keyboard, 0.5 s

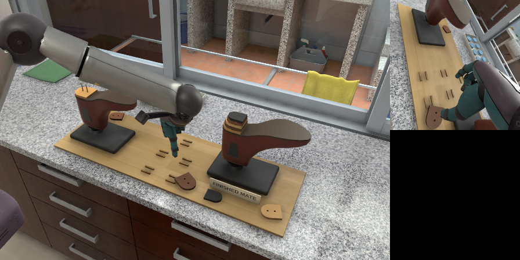R -72 636 766, 0 100 0, -34 0 94, 52, tips 15 1 124, 15 93 126, 6 43 74, -10 40 66, -21 39 60. Base. Camera 785, 0 61 79, 100 0 0

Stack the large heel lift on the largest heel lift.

> d35 f56 s22 q4
